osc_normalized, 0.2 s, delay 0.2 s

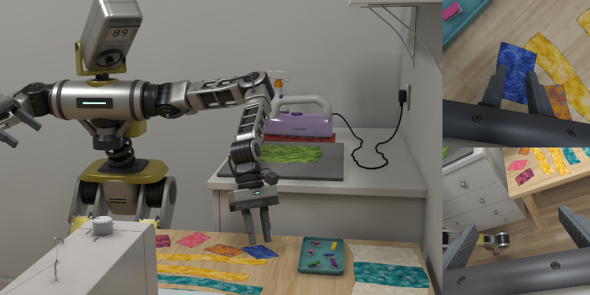R 442 -47 1011, -9 79 -60, 99 0 -15, 110. L 468 554 774, 30 21 -93, 56 -83 0, 28. Camera 1772 740 1295, -95 -20 -22, -20 98 -2

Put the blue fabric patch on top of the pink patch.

[0.000, 0.000, 0.000, 0.000, 0.000, 0.000, -1.00, 0.003, 0.003, -0.037, 0.000, 0.000, 0.000, 0.49]
